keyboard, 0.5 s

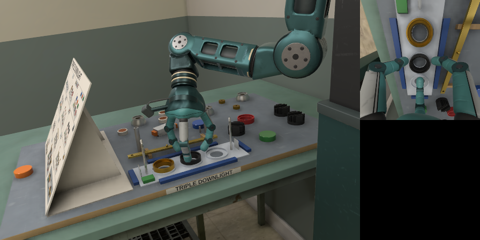R -16 346 694, -1 100 0, 16 1 99, 57, tips 0 -37 152, 32 18 153, -32 18 152. Base. Camera 1219, -4 36 93, 99 11 0

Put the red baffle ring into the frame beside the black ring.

> d19 r51 w58 i5 e15 j6 z2 thumb 0 -1 0
